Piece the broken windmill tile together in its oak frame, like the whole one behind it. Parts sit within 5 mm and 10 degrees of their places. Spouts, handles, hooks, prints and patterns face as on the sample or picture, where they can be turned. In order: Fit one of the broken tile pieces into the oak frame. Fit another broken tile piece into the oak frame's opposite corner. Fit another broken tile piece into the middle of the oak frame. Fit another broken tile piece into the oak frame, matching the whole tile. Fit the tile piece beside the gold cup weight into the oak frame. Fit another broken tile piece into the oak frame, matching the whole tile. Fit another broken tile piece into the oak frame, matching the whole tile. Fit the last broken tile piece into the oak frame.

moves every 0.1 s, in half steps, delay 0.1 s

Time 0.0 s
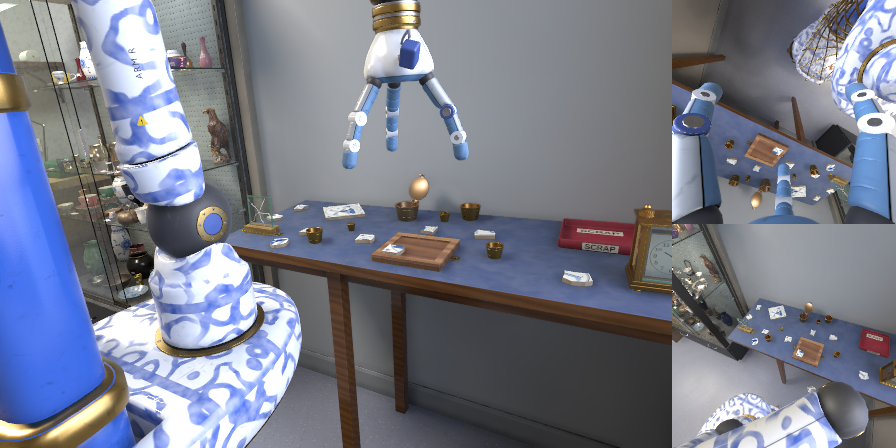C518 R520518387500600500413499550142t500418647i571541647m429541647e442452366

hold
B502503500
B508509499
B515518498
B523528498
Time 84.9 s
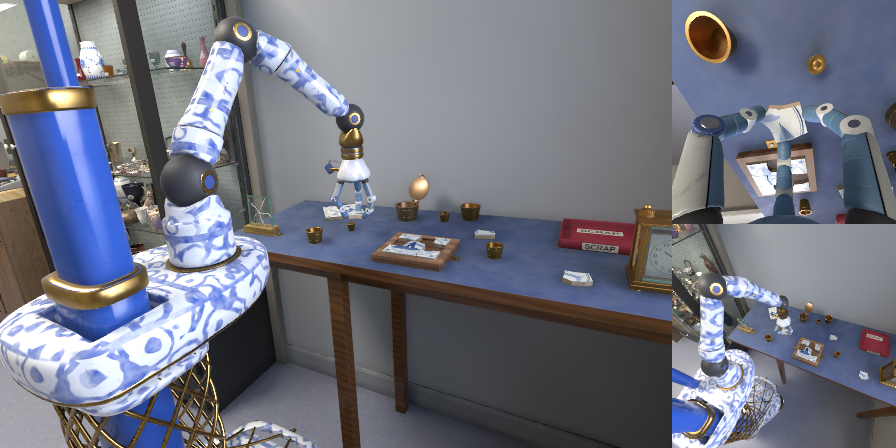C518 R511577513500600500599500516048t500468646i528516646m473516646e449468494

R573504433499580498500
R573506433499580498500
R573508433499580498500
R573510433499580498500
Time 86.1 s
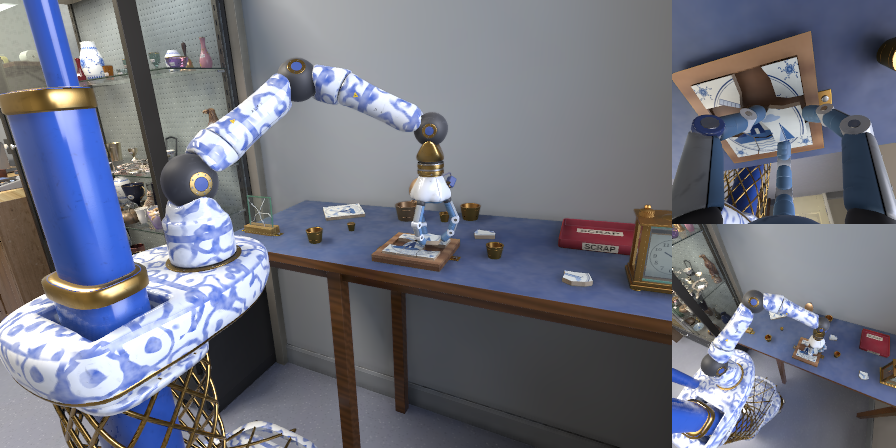C518 R551584477499600500522500402048t500468646i528516646m473516646e479490495

hold
hold
R500502500500498500500
R501506502500496500500
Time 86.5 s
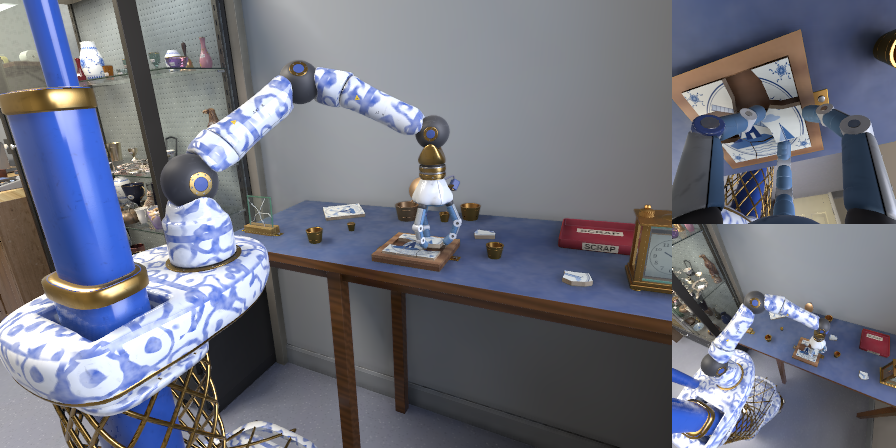C518 R551585477500600499521499402048t500468646i528516646m473516646e479491495

R501510502
R500508500
hold
R500502500
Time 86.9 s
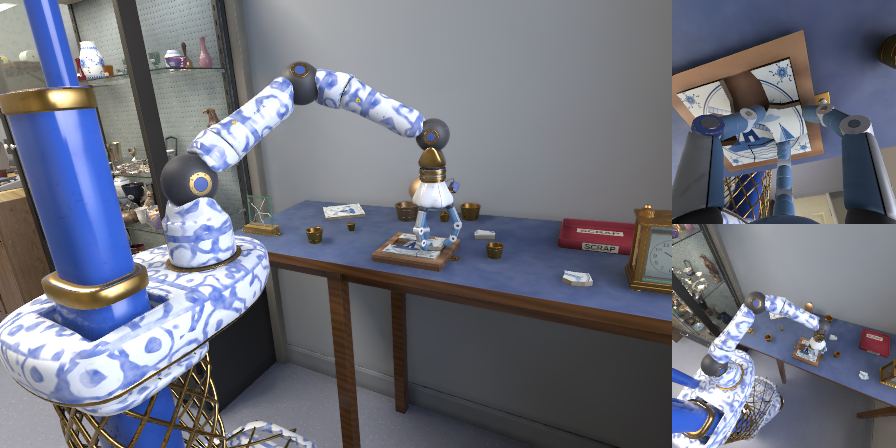C518 R551586477500600499522499402048t500468646i528516646m473516646e479491495

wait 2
Ri497498499m503498499
R498498501t500501500i499499500m501499500
Rt500499500i501500500m499500500
Rt500498500i501501500m499501500
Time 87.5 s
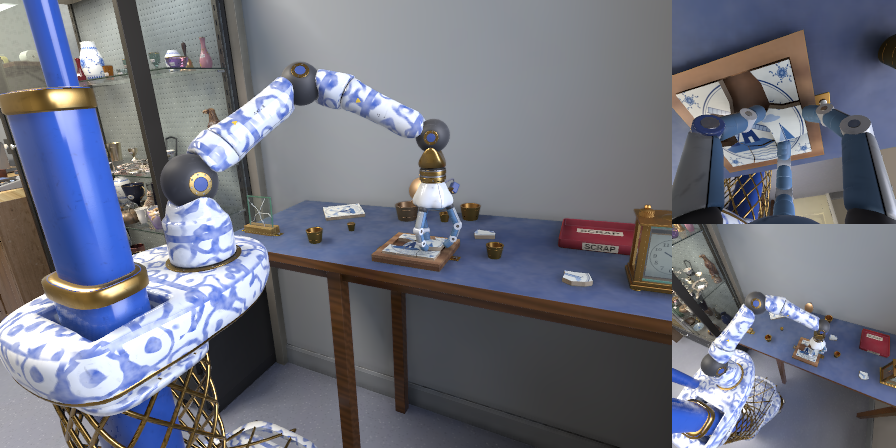C518 R551586477500600499522499402048t500467646i528516646m472516647e479491495

Rt500498500i502501500m498501500
Rt500496500i503502500m496503500
Rt500493500i507504500m492504500
hold
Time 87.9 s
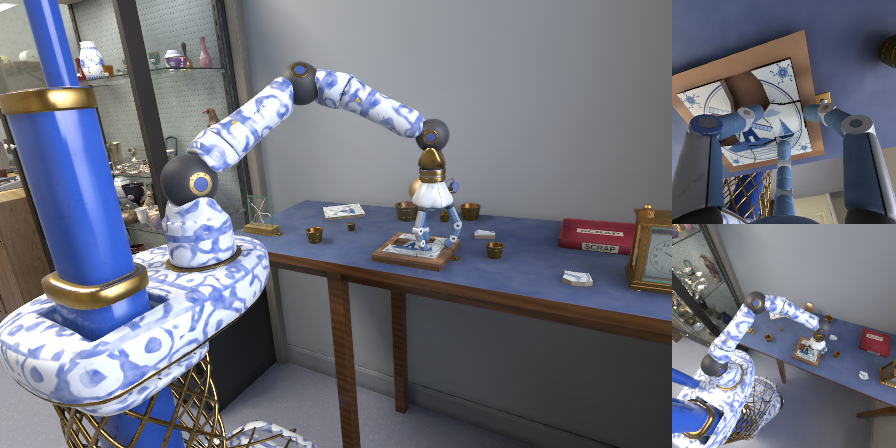C518 R551586477500600499522499402055t500464646i531517646m469518647e479491495

Rt500496500
hold
Ri501501500
R500494500
R500484500e496498505
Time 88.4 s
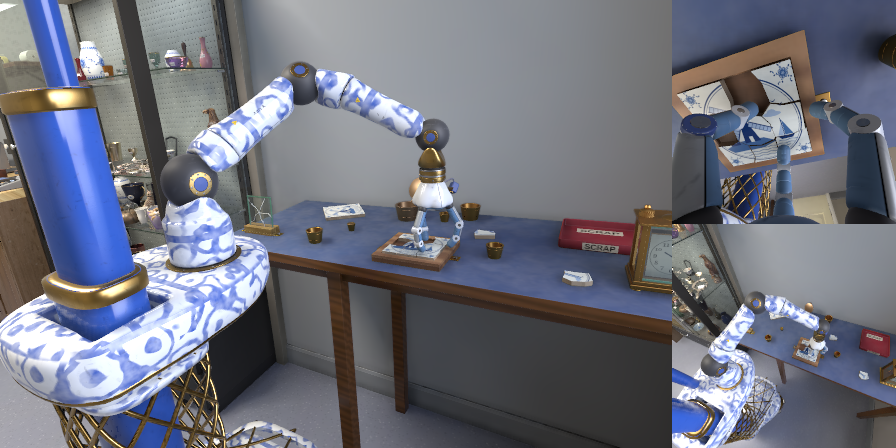C518 R551586477500600499522499402067t500459646i536521646m464521647e479491495

R500468500
R500456500
R500462500
R500476500
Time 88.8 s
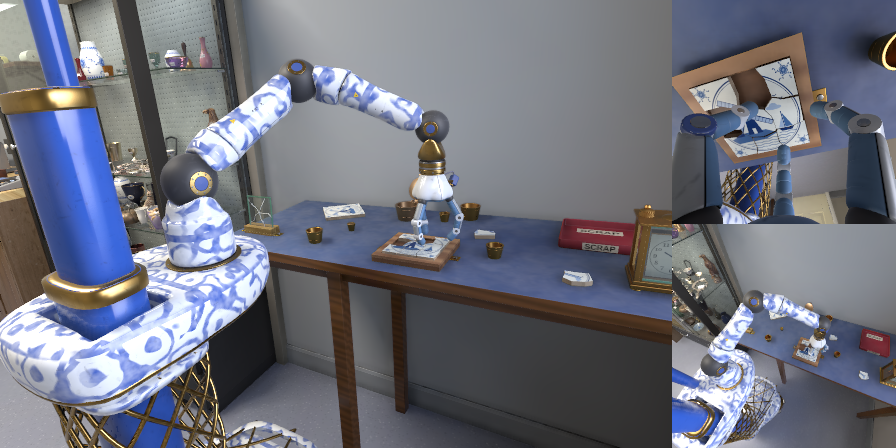C518 R551579477500600499522499402067t500459646i536521646m464521647e477488495

R500490500
hold
hold
hold
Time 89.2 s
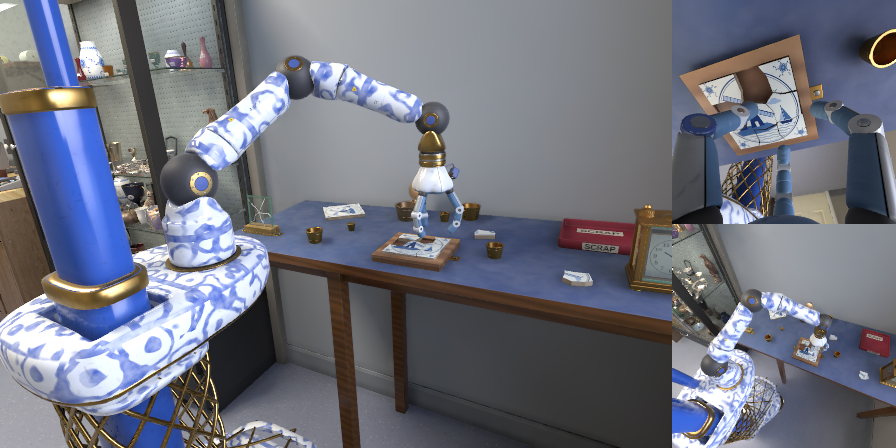C518 R551577477500600499522499402067t500459646i536521646m464521647e477488495

B500498500
B499492500
B498483500
B496474500
B495466499
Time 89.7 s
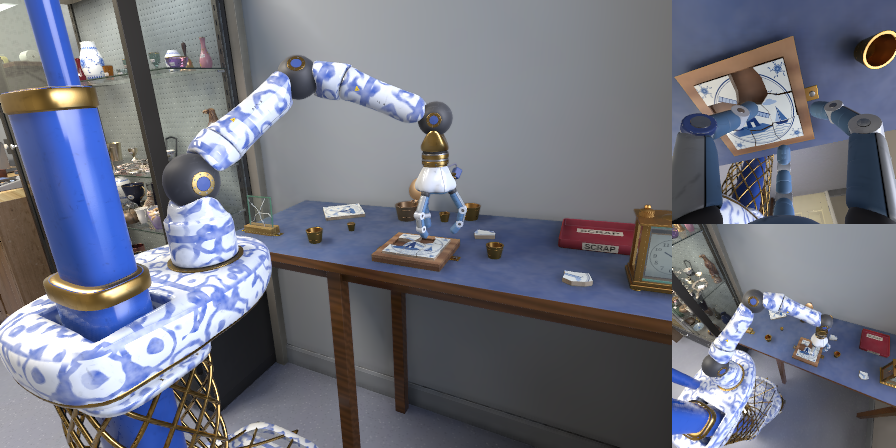C518 R555577475500600499522499402067t500459646i536521646m464521647e482488491

B494460499
B494454500
B494451500
B494450499
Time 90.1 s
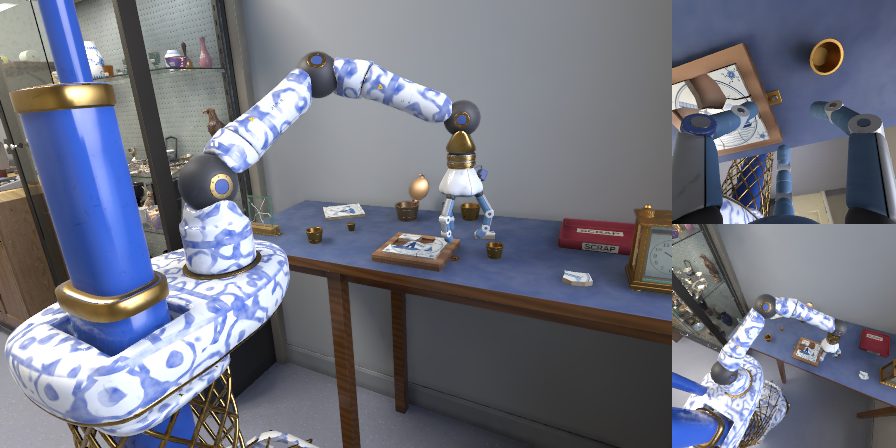C518 R568577463500600499522499402067t500459646i536521646m464521647e497488479

B493450499
B493452500
B494455500
B495461499
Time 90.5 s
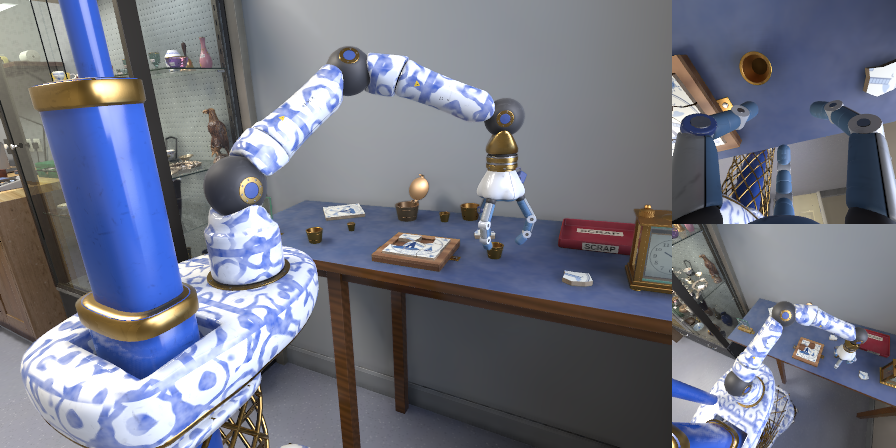C518 R585578450500600499522500402067t500459646i536521646m464521647e512488466

B496468499
B497476500
B498484500
hold
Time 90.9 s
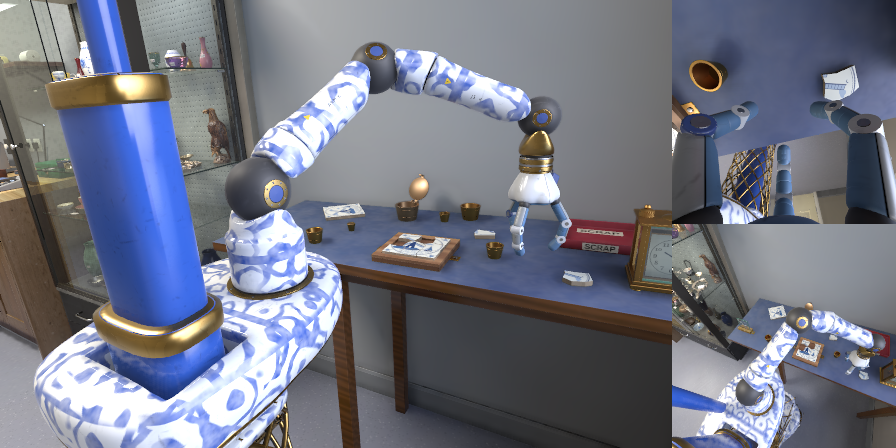C518 R595578442500600499522500402067t500459646i536521646m464521647e521488459

hold
hold
hold
hold
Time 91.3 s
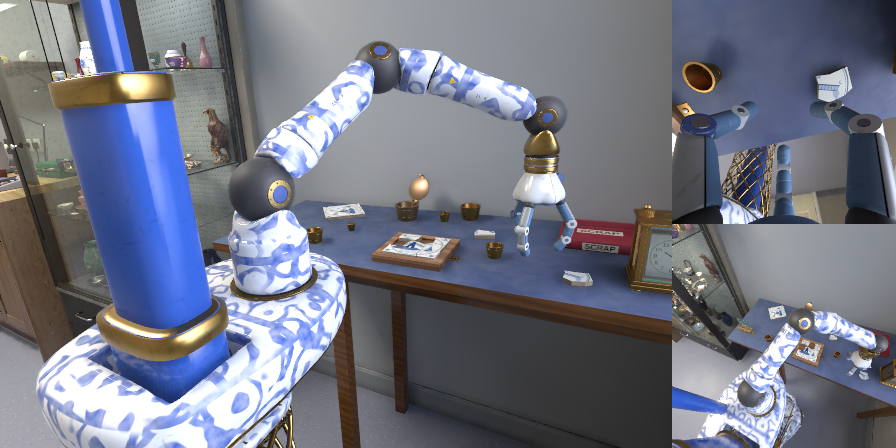C518 R595577441500600499521499402067t500459646i536521646m464521647e521488459

R502502499502496499500m501500500
R505504497502490499500
R515506490502474499500
R525508483500456500500
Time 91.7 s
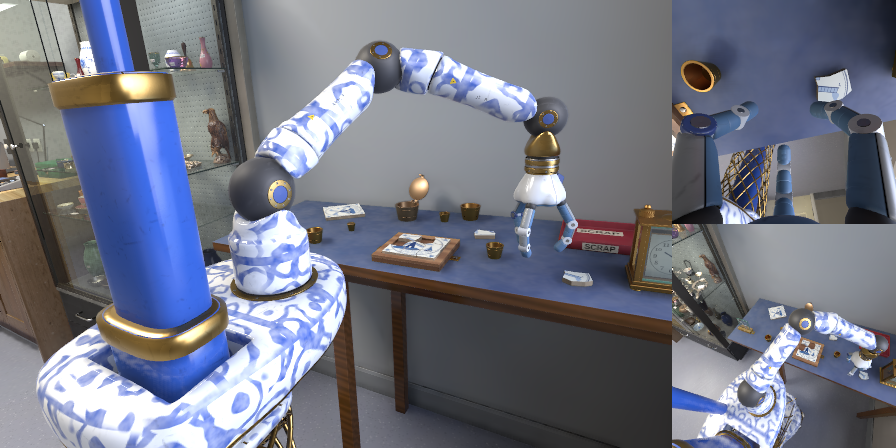C518 R596578441500600500527500404067t500459646i536521646m464521647e523488457

R533510477500438500500
R539512473500424500500
R543512470502418499500
R544514472502420499500
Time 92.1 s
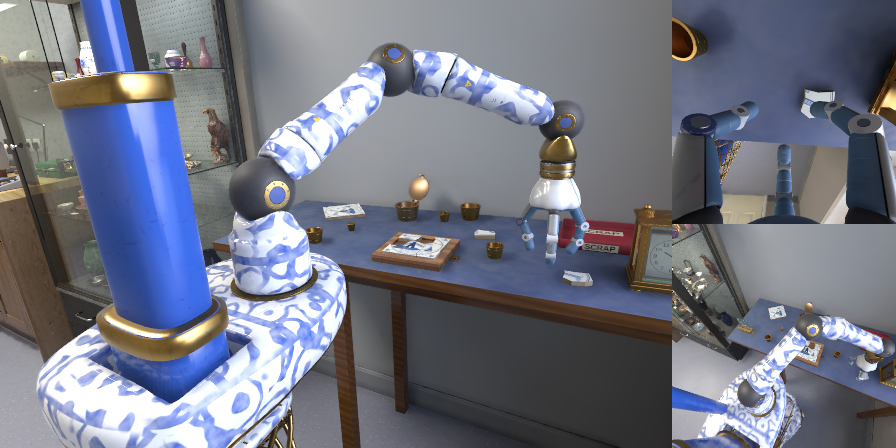C518 R604580436500600500568500427067t500459646i536521646m464521647e530491450

R539514475500432500500
R530514479500444500500
R520510486502464499500
R510508493502482499500
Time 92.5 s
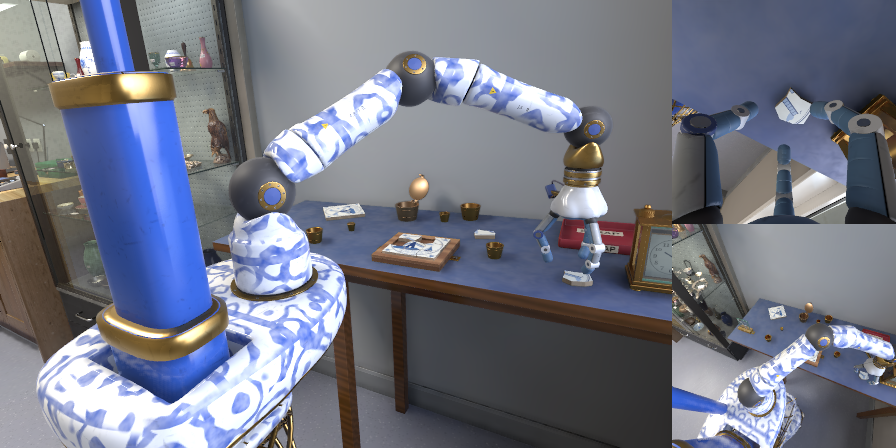C518 R611583431500600500594500465067t500459646i536521646m464521647e535495443

R503506498500494500500
R500502500
hold
hold
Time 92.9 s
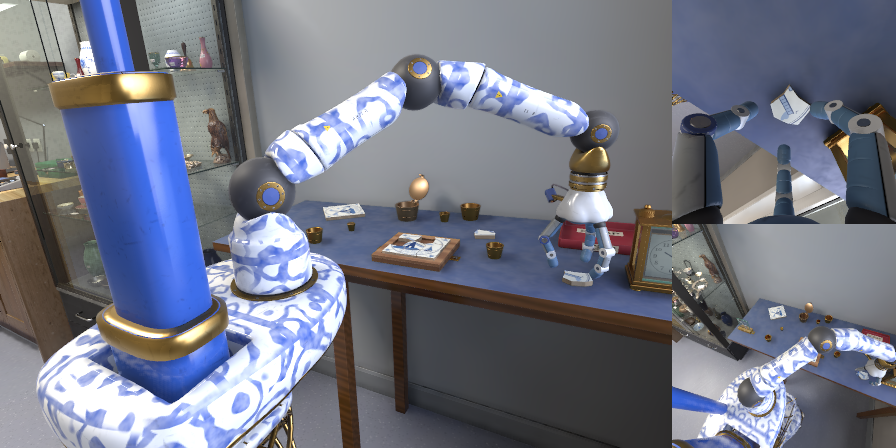C518 R612584430500600500595500470067t500459646i536521646m464521647e536496442

R505506507
R511512512
R508518509499500498500
R502520503
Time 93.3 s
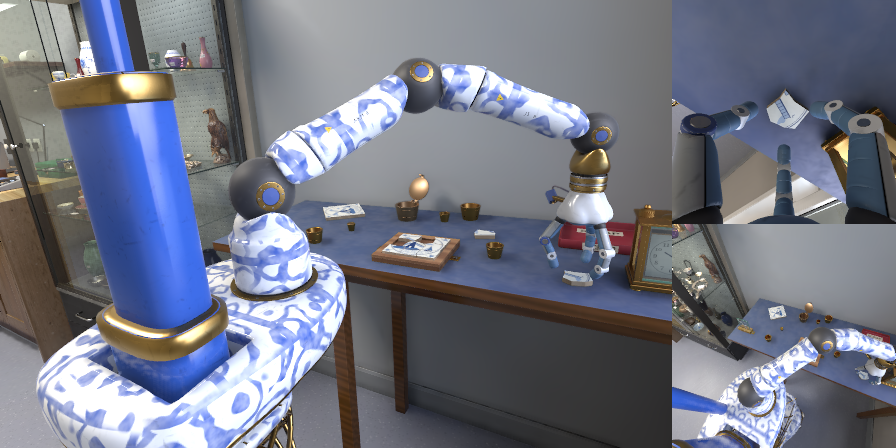C518 R613587432500600500595500469067t500459646i536521646m464521647e537498443

R498522501
R500522500e505514507
R500518500
R500512500
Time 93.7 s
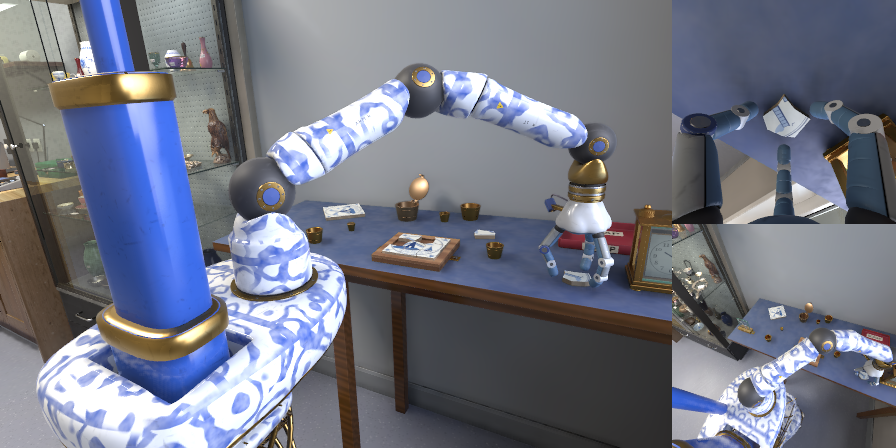C518 R613591432500600500595500469067t500459646i536521646m464521647e538501444

R500506500
hold
hold
hold
Rt500505500i496497500m505497500
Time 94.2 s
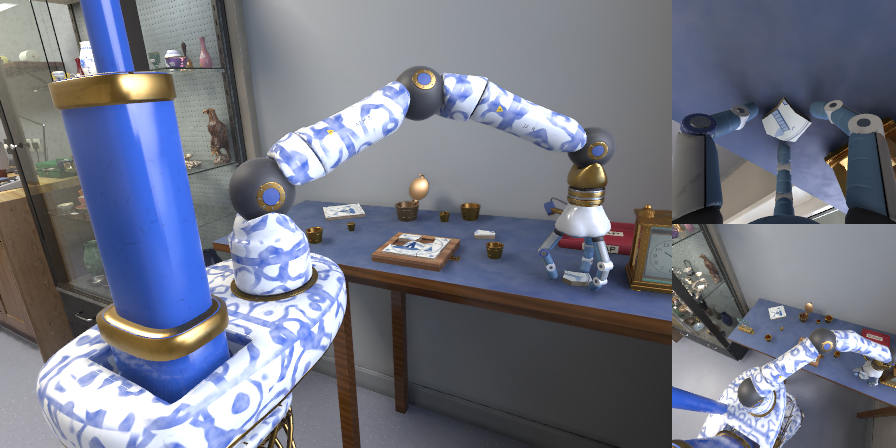C518 R613592432501600500595500469067t500459646i536521646m464521647e538501444

Rt500511500i491494500m510494500
Rt500512500i490494500m511494500
Rt500504500i496498500m501499500
Rt500504499i495497499m506497498
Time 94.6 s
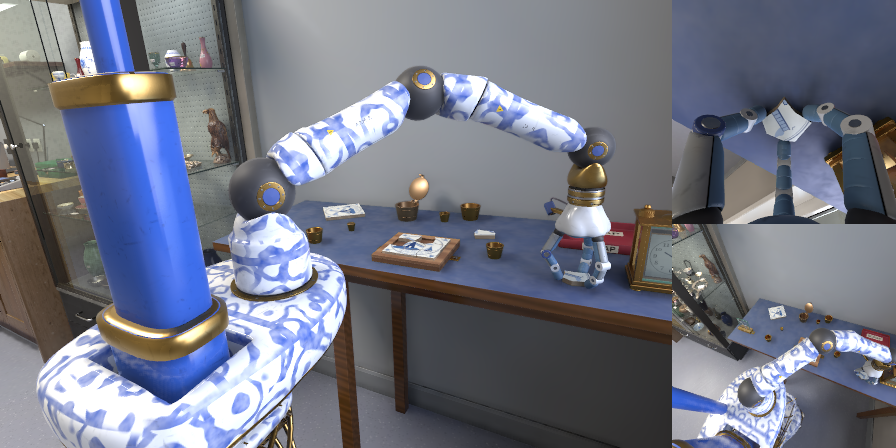C518 R613592432501600500595499469047t500469646i528516646m473516647e538501444

Ri495498499
Rm506496498
Ri496498499m505497499
hold
hold
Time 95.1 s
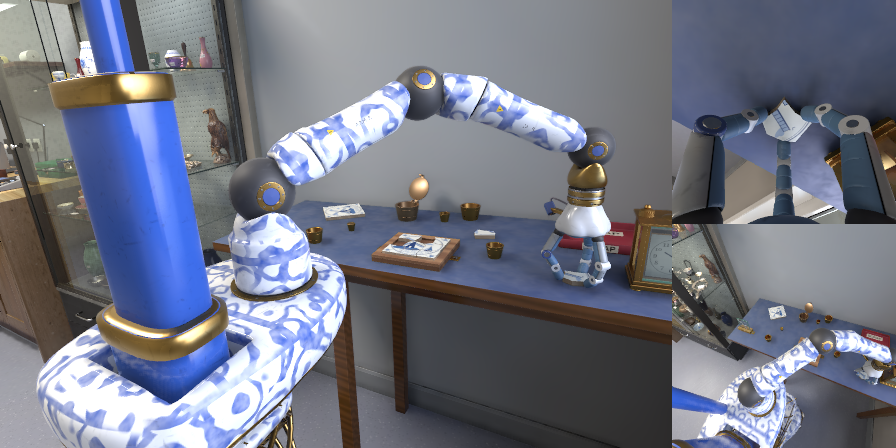C518 R613592432501600500595500469045t500470646i527515646m474515646e538501444

R500490500
R500482500
R495474503501498502500
R488472511501492502500
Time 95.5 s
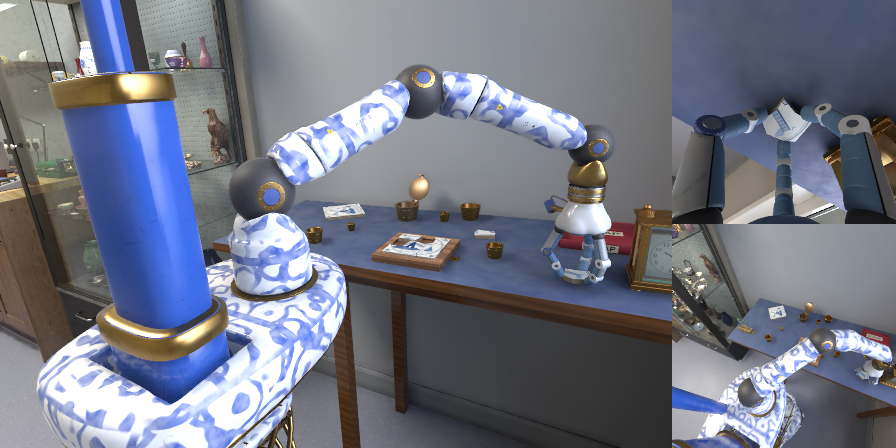C518 R613590432501600500595500470045t500470646i527515646m474515646e537499444

R471468528500480500500
R451466546500470500500
R428464565500458500500
R415466578498448501500
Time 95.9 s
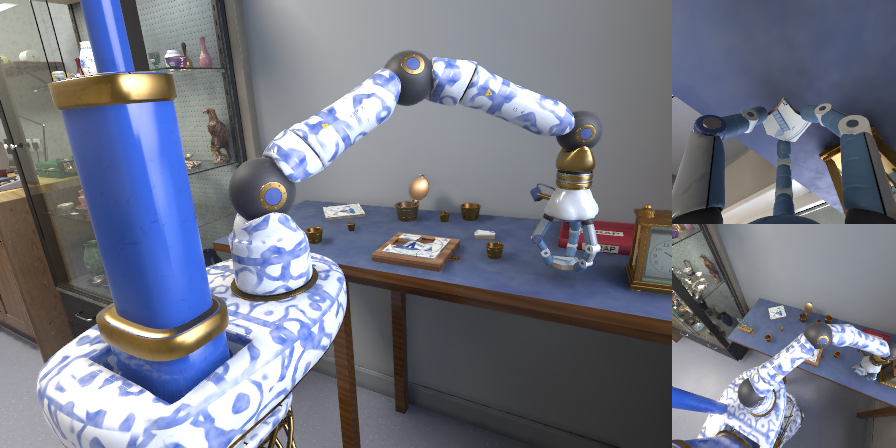C518 R606583439501600501599500485045t500470646i527515646m474515646e528489448

R408470585498442501500
R407476587499442503500
R405482588499442503500e428450523
R404488586499442503500e432458521
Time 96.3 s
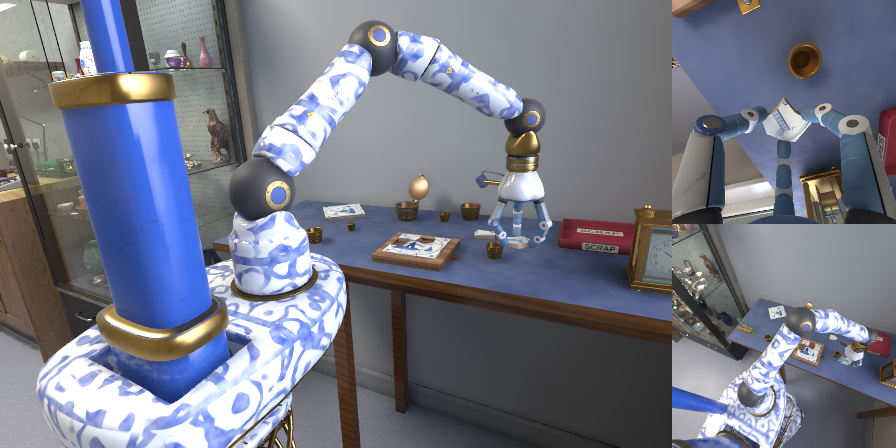C518 R586577456500600500597499526045t500470646i527515646m474515646e513476454

R405498588501442502500
R407506587501442502500
R407510584498442501500
R410516581498444501500
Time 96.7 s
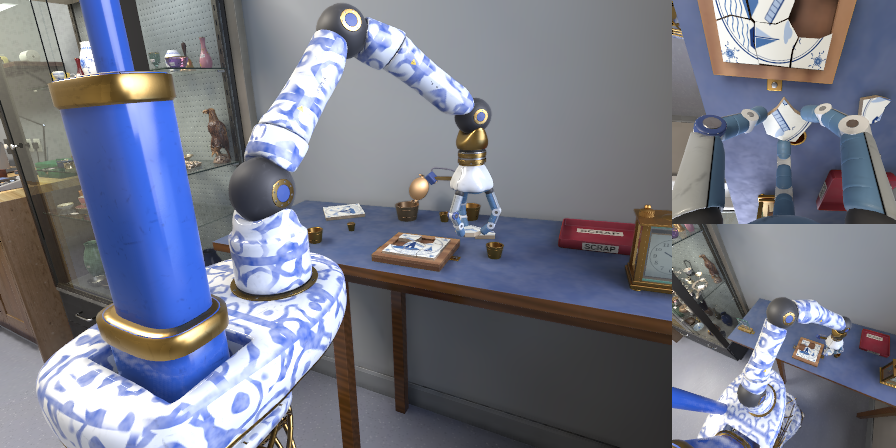C518 R567578475500600500577500564045t500470646i527515646m474515646e501469456

R422522571501452502500
R438526555501462502500
R461522535501476502500
R479516519501488502500
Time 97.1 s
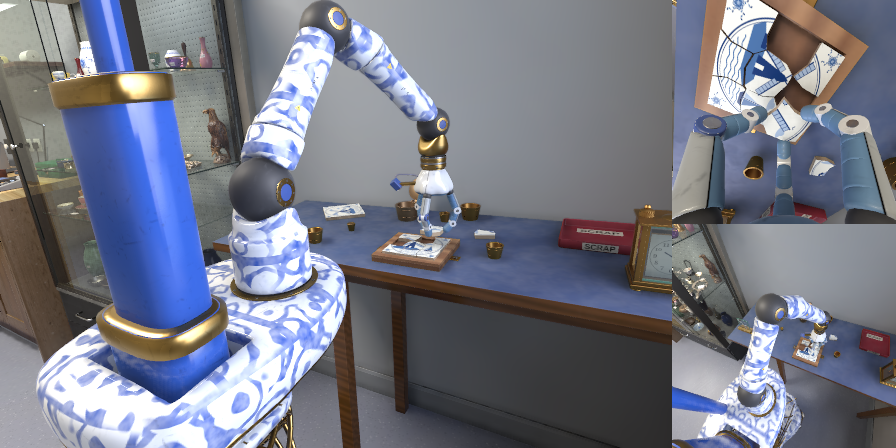C518 R551582488500600500552500585045t500470646i527515646m474515646e496469459

R495510506
R498504501
hold
hold
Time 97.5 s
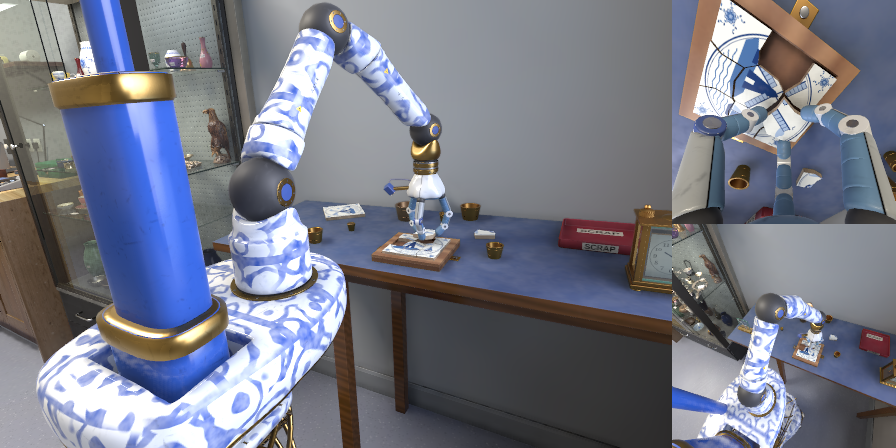C518 R550584490499600500550500587045t500470646i527515646m474515646e496469460

R499504498
R499508498500502500500
R499508498
R500506500
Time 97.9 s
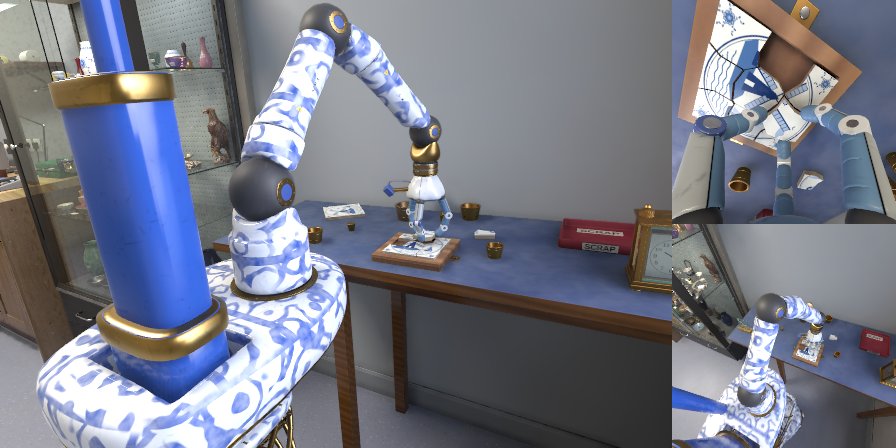C518 R550586490499600500551500586045t500470646i527515646m474515646e497470460

R500506500
hold
R500502500
hold
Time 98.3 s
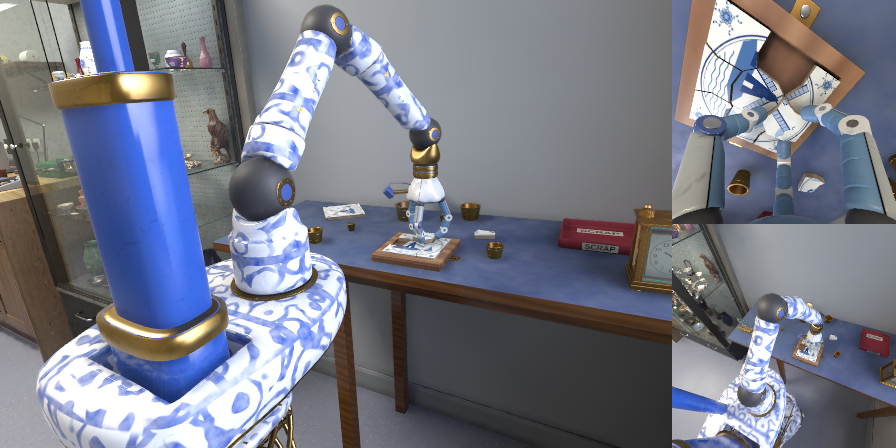C518 R550587490499600500551500586045t500470646i527515646m474515646e497470460

hold
hold
Rt500501500i498499500m502499500
R502500499t500499500i499500500m501500500
Ri501501500m499500500
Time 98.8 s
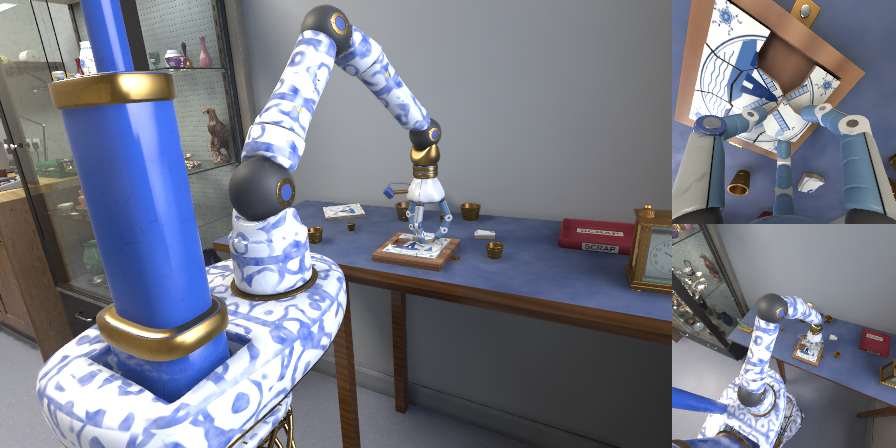C518 R550587490499600500551500586045t500470646i527515646m473515647e497470460

Rt500498500i502501500m499501500
Rt500498500i502501500m498501500
Rt500493500i506504500m494504500
Rt500492500i507505500m492505500
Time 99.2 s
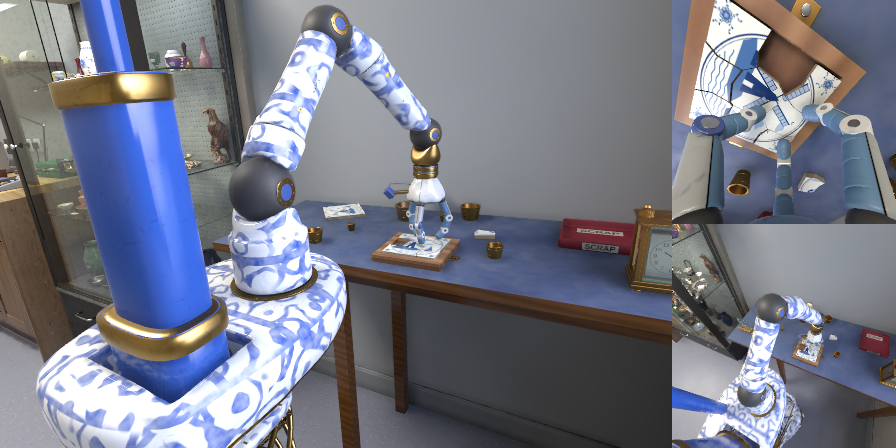C518 R550587489499600500551500586050t500467646i529516647m472516647e497470460

Rt500493500
hold
hold
R500494500
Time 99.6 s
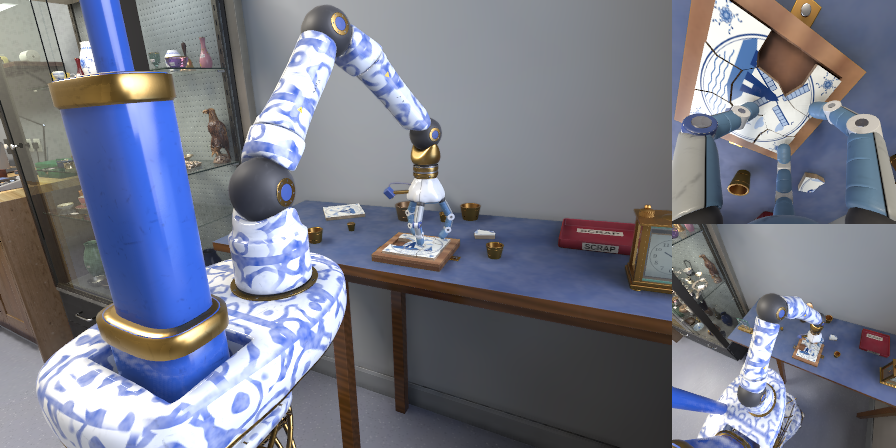C518 R550587489499600500551500586066t500459646i535520647m465520647e497470460

R500486500
R503480501
R508480502
R526482509500498500500
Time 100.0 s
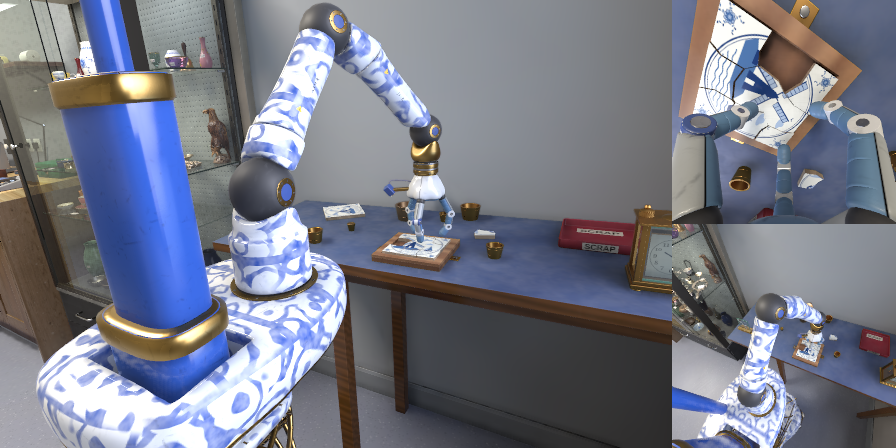C518 R550584490500600500551500586066t500459646i535520647m465521647e496469459

R549484517500496500500
R574488526500494500500
R599492534500492500500
R614496538500492500500e565570530
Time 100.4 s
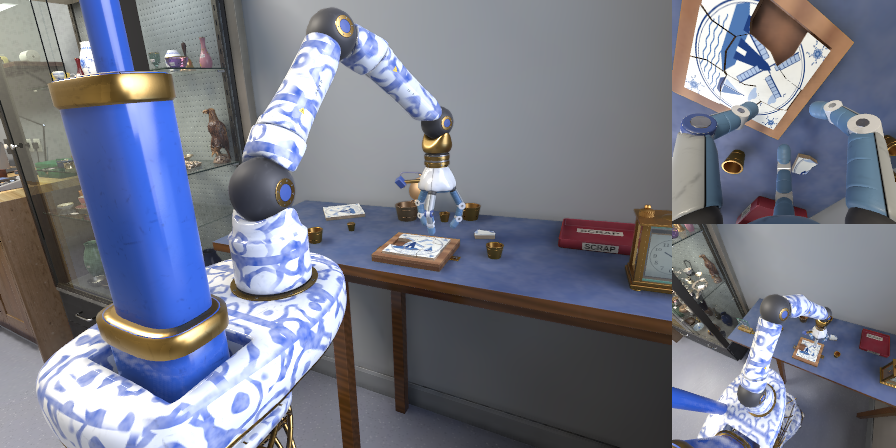C518 R562580494499600500548500588066t500459646i535520647m465521647e504476463

R617500538502492499500
R606506536502492499500
R588514529502494499500
R565518520501496497500
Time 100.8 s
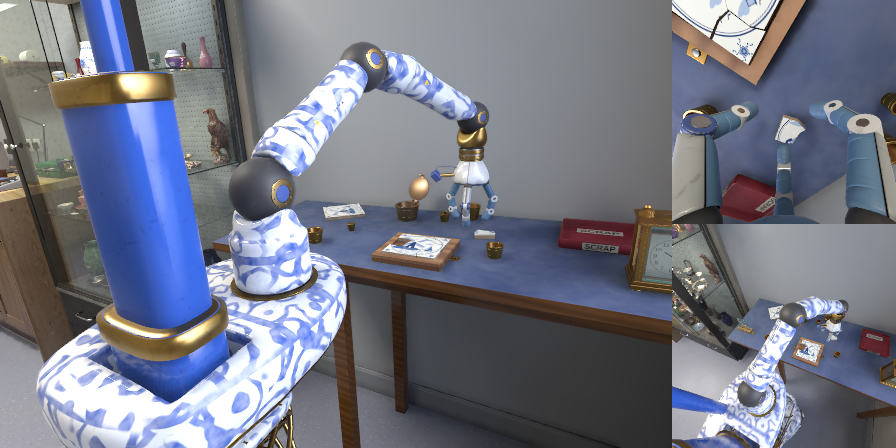C518 R585581501499600499543501591066t500459646i535520647m464521647e519494467

R538518513
R516514506503498498500
hold
hold
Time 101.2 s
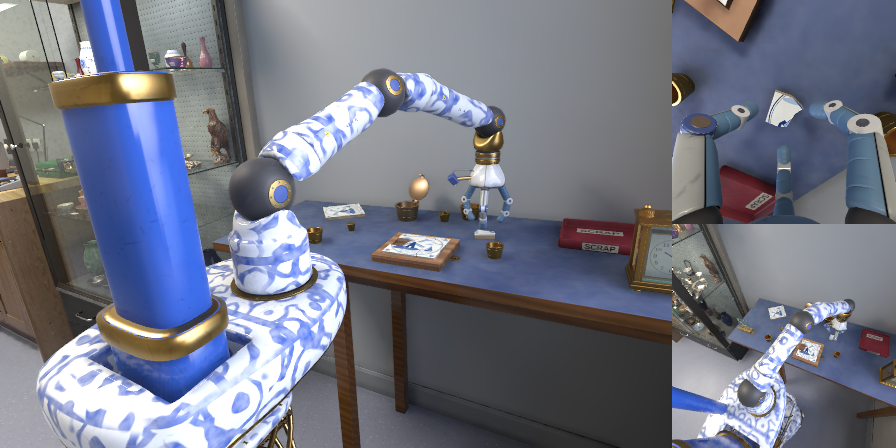C518 R592584504500600500541500591066t500459646i535520647m464521647e523500467

hold
hold
R499506503
R499512503
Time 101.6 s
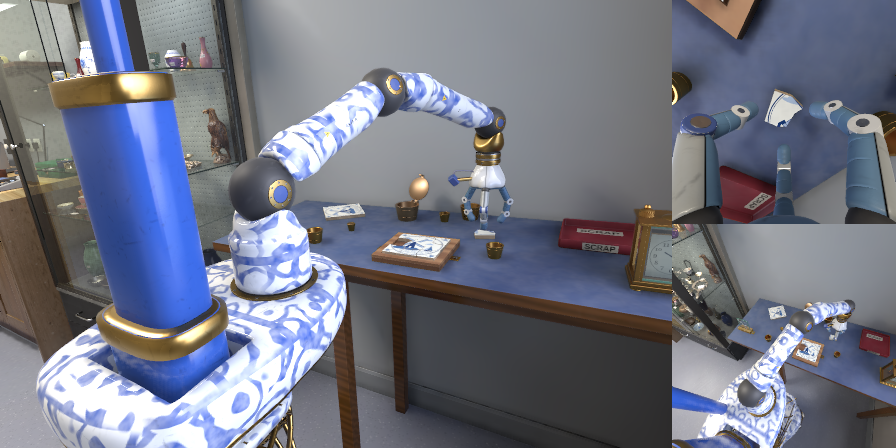C518 R592584504500600501541500591066t500459646i535520647m464521647e523500467

R499518503
R500522500
R500524500
R499522498
